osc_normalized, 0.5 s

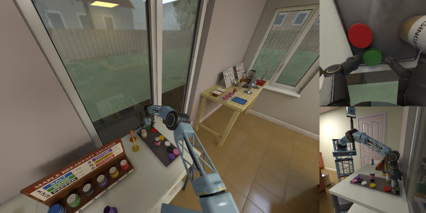R 861 495 33, 7 10 -99, -66 75 3, 59, tips 0 -42 176, 30 125 157, 0 40 178, -30 124 157. Base. Camera 27 219 928, 81 14 -57, 17 -99 0

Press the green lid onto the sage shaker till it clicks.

[0.002, -0.002, -0.014, 0.000, 0.000, 0.000, 0.34, 0.000, 0.030, 0.004, 0.000, 0.000, 0.000, 0.000, -0.032, 0.000, 0.000, 0.000, 0.000, 0.000, 0.000, 0.000]
